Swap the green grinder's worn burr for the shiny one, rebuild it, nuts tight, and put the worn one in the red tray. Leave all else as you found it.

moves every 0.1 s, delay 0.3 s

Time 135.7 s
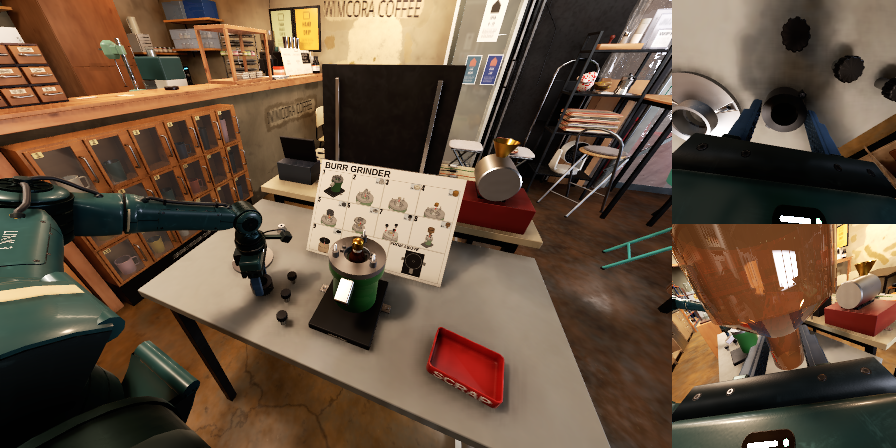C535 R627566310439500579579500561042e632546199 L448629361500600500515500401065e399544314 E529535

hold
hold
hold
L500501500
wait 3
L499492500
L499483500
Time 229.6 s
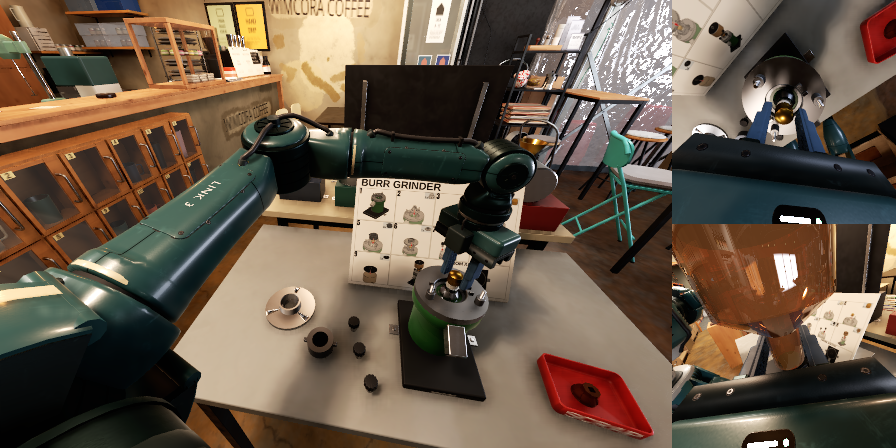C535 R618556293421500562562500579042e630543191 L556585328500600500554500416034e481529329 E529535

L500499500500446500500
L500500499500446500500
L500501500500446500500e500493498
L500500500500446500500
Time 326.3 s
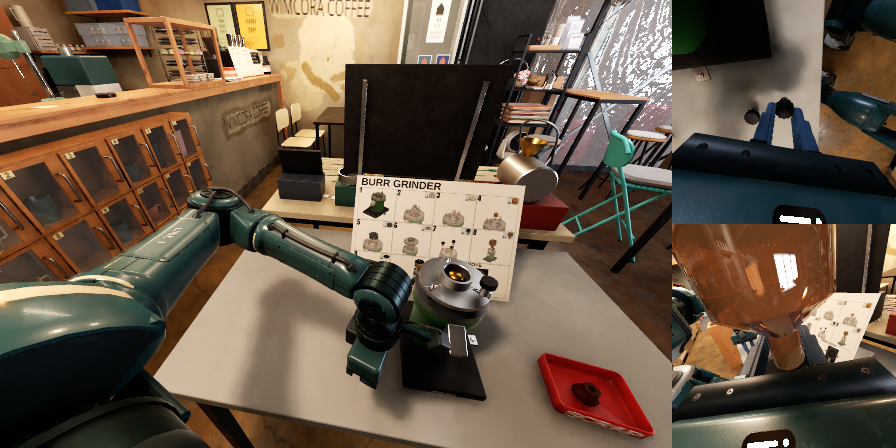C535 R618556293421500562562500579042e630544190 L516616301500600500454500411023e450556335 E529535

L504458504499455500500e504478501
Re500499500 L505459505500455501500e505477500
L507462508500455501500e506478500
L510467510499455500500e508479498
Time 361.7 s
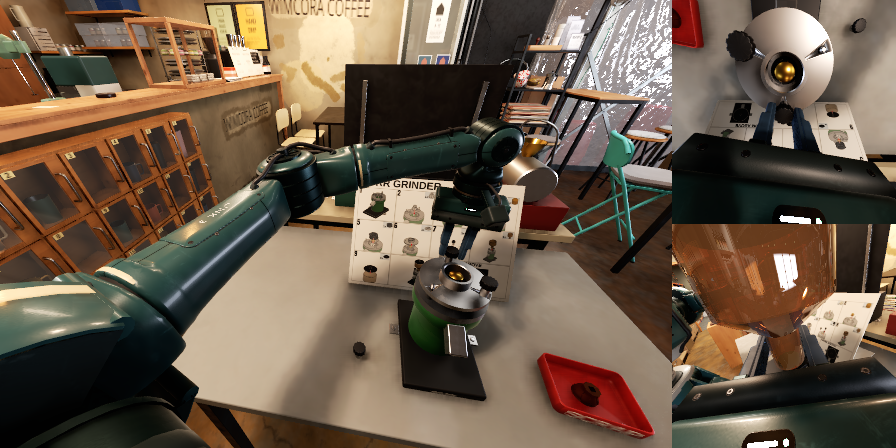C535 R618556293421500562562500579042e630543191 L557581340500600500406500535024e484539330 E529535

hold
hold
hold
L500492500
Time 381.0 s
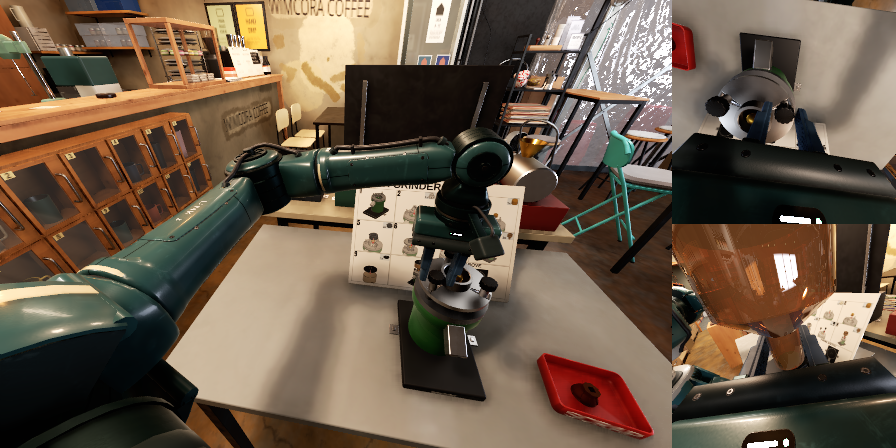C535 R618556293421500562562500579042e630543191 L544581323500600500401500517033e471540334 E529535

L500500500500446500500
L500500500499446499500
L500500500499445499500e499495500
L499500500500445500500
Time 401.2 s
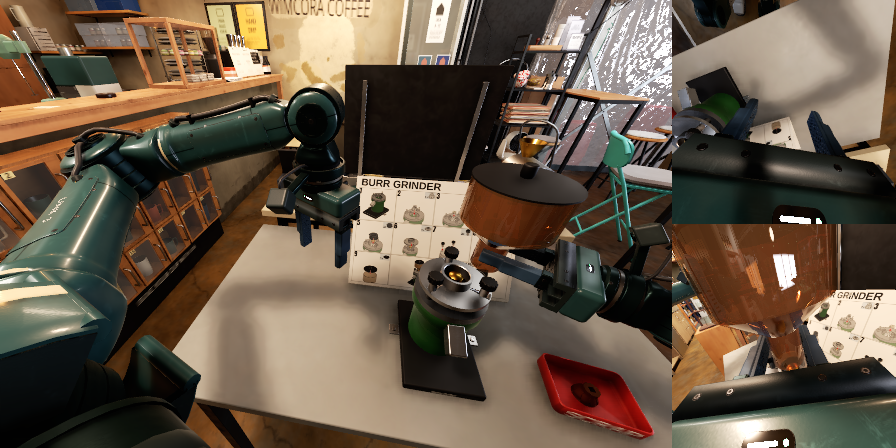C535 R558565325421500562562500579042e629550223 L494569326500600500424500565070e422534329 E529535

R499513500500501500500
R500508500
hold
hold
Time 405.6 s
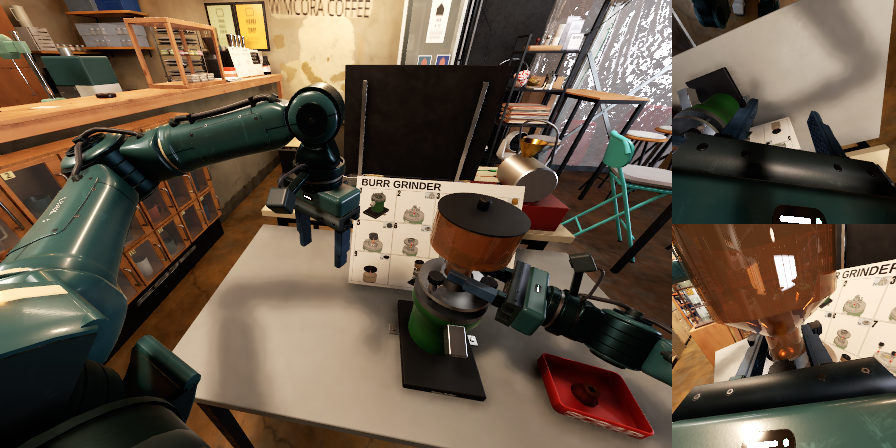C535 R553580329421499562562500579052e626560228 L494569326499600500424500565070e422534329 E529535

R506503495
R511504489499500500500
R516501484
R521497482500500500520
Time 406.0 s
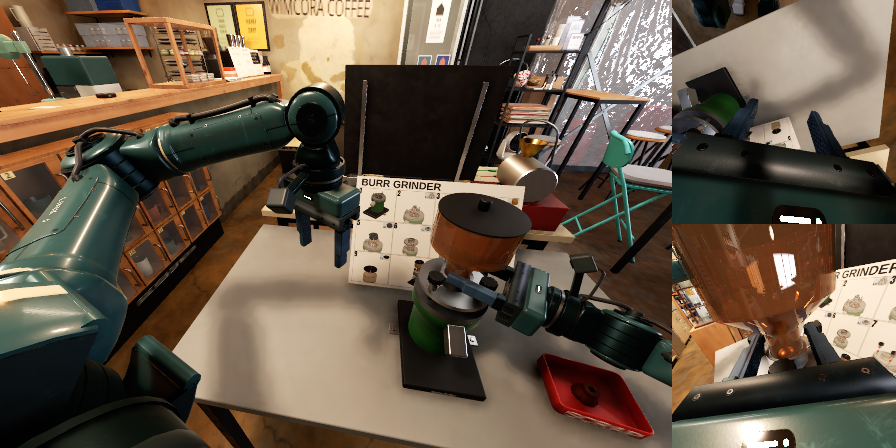C535 R554580328421499562562500579060e626560228 L494569326499600500424500565070e422534329 E529535

R522497480
R523498479
R528499477
R532500474
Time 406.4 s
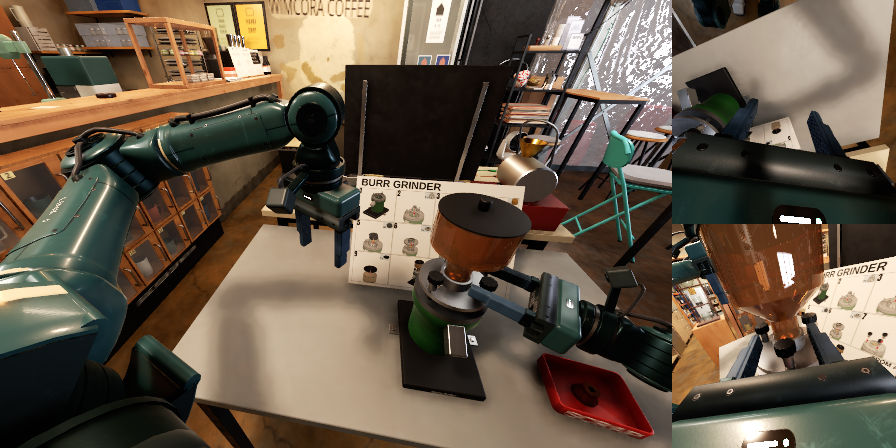C535 R562580321422500562562500578069e629559220 L494569326499600500424500565070e422534329 E529535

R531500474
R527499478
R519500485
R512500491
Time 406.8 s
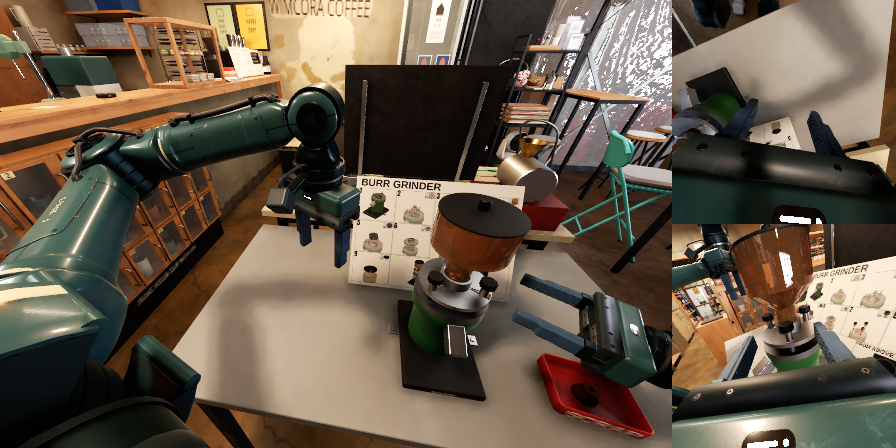C535 R574580311422500562562501578080e631555208 L494569326499600500424500565070e422534329 E529535

R506500496
R502500499
hold
hold
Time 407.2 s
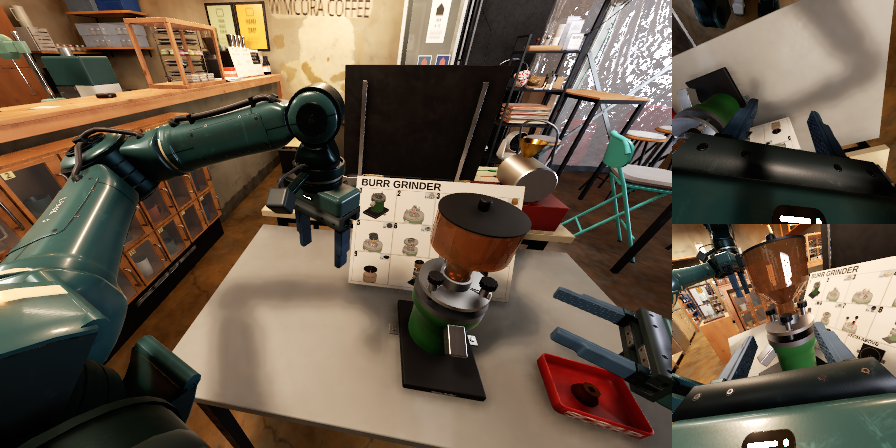C535 R582580305421500562562501579080e631553200 L494569326499600500424500565070e422534329 E529535

hold
hold
hold
hold
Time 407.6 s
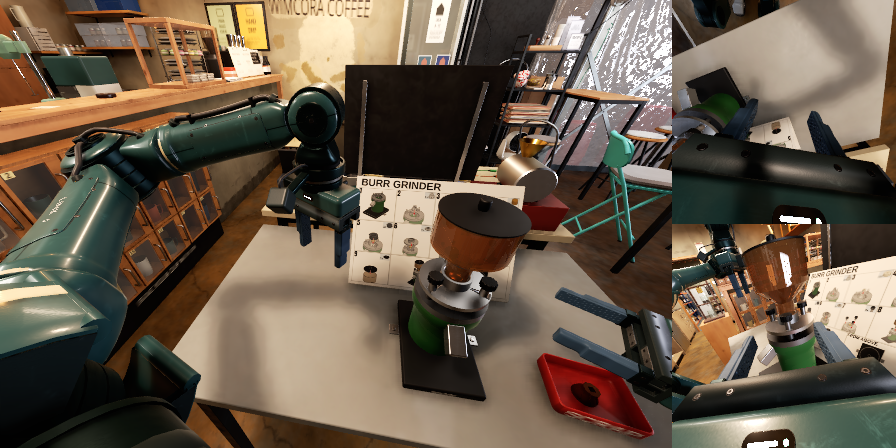C535 R582580305421500562562500579080e631553200 L494569326499600500424500565070e422534329 E529535

hold
hold
hold
hold
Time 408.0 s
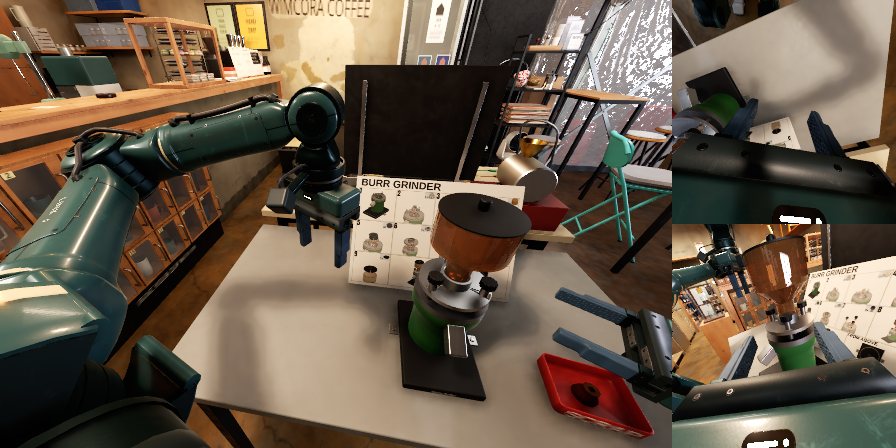C535 R582580305421500562562501579080e631553200 L494569326499600500424500565070e422534329 E529535

done
